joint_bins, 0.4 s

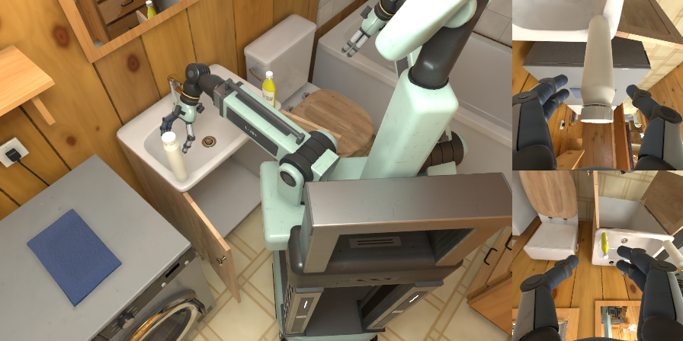R joints -11 130 25 18 -110 -125, 446 -17 1249, 25 35 -90, -82 57 0, 55, tips 0 -37 145, 12 36 146, -12 36 146. L joints 46 98 14 -35 -95 -7, 255 580 1043, -39 42 -82, -73 -68 0, 85, tips 0 52 146, 12 -51 147, -12 -51 147. Torso joints 675. Camera -533 324 2004, 56 -1 -83, -5 -100 -2

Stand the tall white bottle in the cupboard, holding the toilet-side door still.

128 128 128 128 128 128 113 128 128 128 128 128 128 128 128 128 133 120 127 129 138 128 123 128 124 128 128 139 128 128 139 128 128
